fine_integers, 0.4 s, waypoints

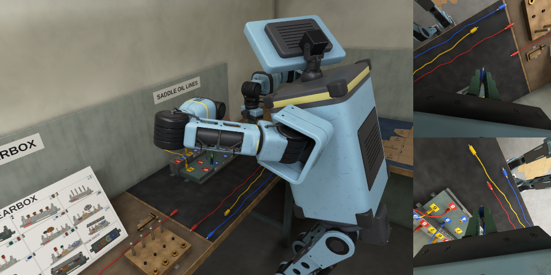R 377 -125 196, -2 0 -100, -94 35 2, 11. L 375 200 199, 2 16 -99, 66 74 13, 11. Base. Camera -239 915 760, 59 -67 -44, -77 -63 -8
37743,-12540,19637,17781,-25700,-196,1114,37492,20045,19919,-10920,-28989,-2387,1111,0,0,0

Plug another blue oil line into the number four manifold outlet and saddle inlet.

37630,-10795,21566,16117,-27867,-2332,7,38064,16873,21369,-7001,-31274,-1460,41,3,-3,-2
